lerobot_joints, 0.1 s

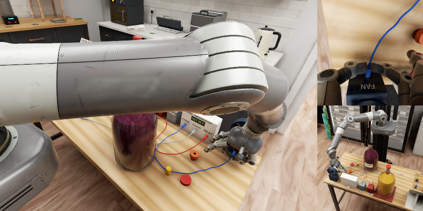R joints 58 79 40 62 -53 58 -124, 643 -390 44, 15 14 -98, 4 99 15, 3, tips 0 -17 158, 30 95 176, 0 10 161, -30 95 176. Torso joints 868. Base. Camera 53 -359 610, 72 40 -56, 52 -85 6
{"j1.pos": 58.5, "j2.pos": 78.9, "j3.pos": 40.4, "j4.pos": 62.0, "j5.pos": -53.5, "j6.pos": 58.1, "j7.pos": -124.5, "grip.pos": 2, "thumb_x.pos": 0.0, "thumb_y.pos": -16.6, "thumb_z.pos": 158.1, "index_x.pos": 30.3, "index_y.pos": 94.7, "index_z.pos": 176.3, "middle_x.pos": 0.0, "middle_y.pos": 10.2, "middle_z.pos": 160.8, "ring_x.pos": -30.3, "ring_y.pos": 95.0, "ring_z.pos": 176.3, "t1.pos": 868.4, "forward.pos": 0.0, "left.pos": 0.0, "turn_left.pos": 0.0}

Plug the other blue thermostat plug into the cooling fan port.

{"j1.pos": 58.2, "j2.pos": 79.6, "j3.pos": 40.9, "j4.pos": 60.5, "j5.pos": -53.6, "j6.pos": 58.3, "j7.pos": -126.6, "grip.pos": 0, "thumb_x.pos": 0.0, "thumb_y.pos": -8.8, "thumb_z.pos": 154.0, "index_x.pos": 30.3, "index_y.pos": 95.3, "index_z.pos": 176.3, "middle_x.pos": 0.0, "middle_y.pos": -3.9, "middle_z.pos": 151.6, "ring_x.pos": -30.3, "ring_y.pos": 95.0, "ring_z.pos": 176.1, "t1.pos": 868.5, "forward.pos": 0.0, "left.pos": 0.0, "turn_left.pos": 0.0}
